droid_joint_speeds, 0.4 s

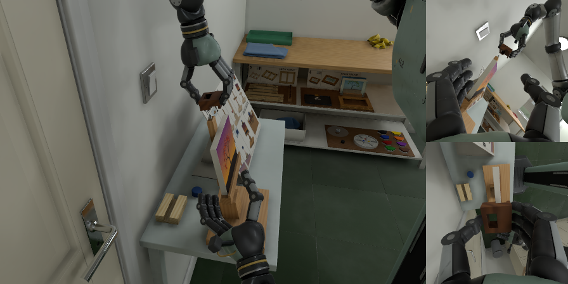R joints 123 -1 -126 71 -72 54 -23, 548 -12 396, -22 0 -98, -98 1 22, 46, tips 0 -32 145, 23 32 147, 0 32 147, -23 32 147. L joints -9 41 -17 96 -17 56 170, 477 171 266, 44 -80 42, -71 -3 70, 90, tips 0 55 145, 23 -53 147, 0 -53 147, -23 -52 147. Torso joints 858. Base. Camera 409 692 727, 16 -83 -54, -98 -19 0

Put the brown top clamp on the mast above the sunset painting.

[-0.04, -0.05, 0.02, 0.00, 0.02, -0.07, 0.04, 0.75, 0.000, 0.000, 0.000, 0.000, 0.000, 0.000, 0.000, 0.000, 0.000, 0.000, 0.000, 0.000, 0.00, 0.00, 0.00, -0.01, 0.00, 0.01, 0.00, 0.28, 0.000, 0.000, 0.000, 0.000, 0.000, 0.000, 0.000, 0.000, 0.000, 0.000, 0.000, 0.000, 0.000, 0.000, 0.000, 0.000]
